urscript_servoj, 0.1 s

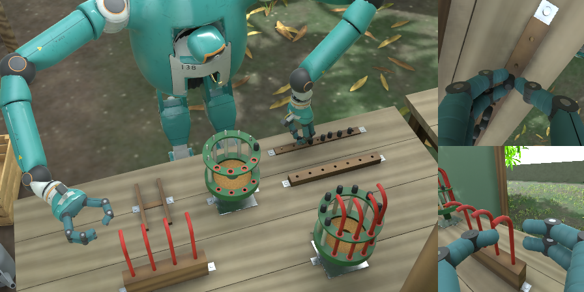R joints 70 80 -86 72 46 39 136, 657 -388 228, 81 58 -9, 59 -81 0, 26, tips 0 -22 130, 12 21 130, -12 21 130. L joints 96 71 -110 123 73 -56 101, 380 247 44, 6 3 -100, -91 -41 -7, 6, tips 0 12 145, 12 -11 146, -12 -11 146. Torso joints 466. Base. Camera 1363 -259 1273, -63 16 -76, 28 96 -4
servoj([1.2151, 1.3894, -1.4962, 1.2487, 0.8096, 0.6776, 2.3657]) # right
rq_move(202) # right
set_thumb([0.000, -0.022, 0.130]) # right
set_index([0.012, 0.021, 0.130]) # right
set_middle([-0.012, 0.021, 0.130]) # right
servoj([1.6697, 1.2348, -1.9116, 2.1393, 1.2761, -0.9771, 1.7649]) # left
rq_move(242) # left
set_thumb([0.000, 0.012, 0.145]) # left
set_index([0.012, -0.011, 0.146]) # left
set_middle([-0.012, -0.011, 0.146]) # left
set_torso([0.466])
set_base([0.000, 0.000, 0.0000])

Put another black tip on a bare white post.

servoj([1.2119, 1.3825, -1.4991, 1.2403, 0.8085, 0.6804, 2.3676]) # right
rq_move(203) # right
servoj([1.7639, 1.2462, -1.8823, 2.1655, 1.3914, -1.0368, 1.7404]) # left
rq_move(255) # left
set_thumb([0.000, 0.009, 0.144]) # left
set_index([0.012, -0.008, 0.145]) # left
set_middle([-0.012, -0.009, 0.145]) # left
set_torso([0.467])
